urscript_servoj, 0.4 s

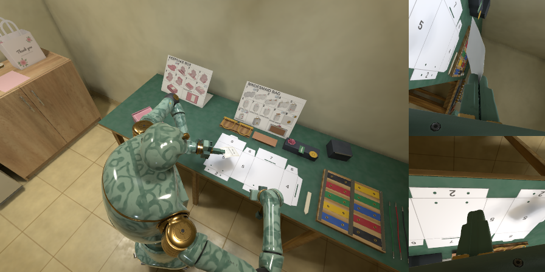R joints 80 52 -76 110 108 -79 18, 500 -162 151, 17 42 -89, -86 50 7, 0. L joints 88 52 -125 140 -13 -81 47, 451 119 179, 88 -44 -16, 18 0 98, 0. Torso joints 306. Base. Camera 70 -398 1109, 28 56 -78, 91 -41 3
servoj([1.3995, 0.9160, -1.3223, 1.9145, 1.8847, -1.3758, 0.3146]) # right
rq_move(255) # right
servoj([1.5444, 0.9129, -2.1797, 2.4429, -0.2337, -1.4139, 0.8149]) # left
rq_move(255) # left
set_torso([0.306])
set_base([0.000, 0.000, 0.0000])

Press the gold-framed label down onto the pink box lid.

servoj([1.3998, 0.9180, -1.3221, 1.9183, 1.8845, -1.3757, 0.3163]) # right
servoj([1.5436, 0.9134, -2.1798, 2.4455, -0.2338, -1.4166, 0.8141]) # left
set_base([-0.009, 0.017, 0.0072])
